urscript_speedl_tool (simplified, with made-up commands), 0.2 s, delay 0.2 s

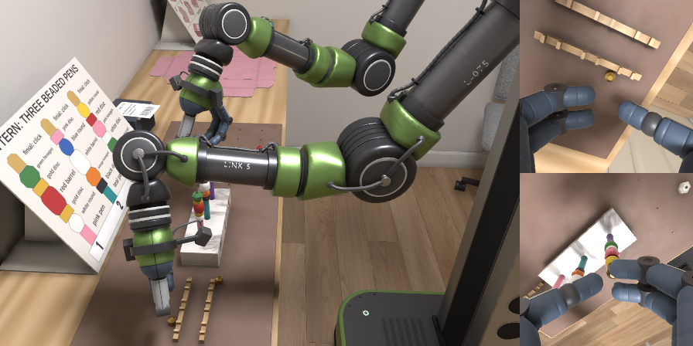R -108 486 794, 0 100 0, 63 0 78, 6, tips 0 -12 129, 12 11 130, -12 11 130. L -155 594 508, 0 100 1, 24 1 -97, 19, tips 0 18 129, 12 -17 131, -12 -17 130. Base. Camera 666, 0 57 82, 100 0 0

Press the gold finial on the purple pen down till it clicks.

right: speedl(in_tool([-0.002, -0.002, 0.025, 0.00, 0.00, 0.00]), a=5)
right: rq_move(255)
right: set_thumb([0.000, 0.000, 0.000])
right: set_index([0.000, -0.006, -0.001])
right: set_middle([0.000, -0.006, -0.001])
left: speedl(in_tool([0.000, 0.000, 0.000, 0.00, 0.00, 0.00]), a=5)
left: rq_move(217)
left: set_thumb([0.000, 0.000, 0.000])
left: set_index([0.000, 0.000, 0.000])
left: set_middle([0.000, 0.000, 0.000])
set_base([0.000, 0.000, 0.00])
